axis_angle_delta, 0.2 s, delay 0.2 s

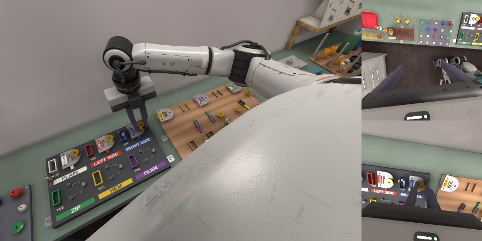R 481 -187 33, -2 1 -100, -22 -98 0, 24. L 357 421 304, 0 0 -100, 0 -100 0, 128. Base. Head -42 52. Camera 125 -50 511, 46 -41 -79, -67 -74 0

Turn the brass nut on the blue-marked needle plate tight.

right position: 0.1 0.0 0.0; rotation: 0.00 0.00 -1.00 55.4; gripper: 2.0
left position: 0.0 0.0 0.0
base: 0.0 0.0 0.0
